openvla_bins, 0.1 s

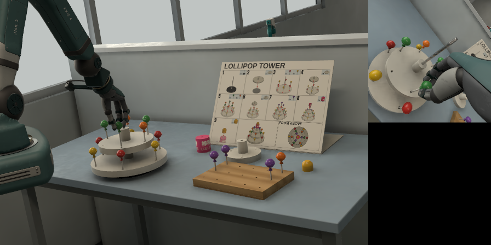R -205 5 1731, 15 97 22, 43 -26 86, 17, tips 16 30 125, 21 62 125, 4 63 125. Base. Camera 598, -13 -96 -26

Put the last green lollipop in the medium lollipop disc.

128 130 128 128 128 128 7 128 128 128 128 128 128 128 128 128 128 128 128
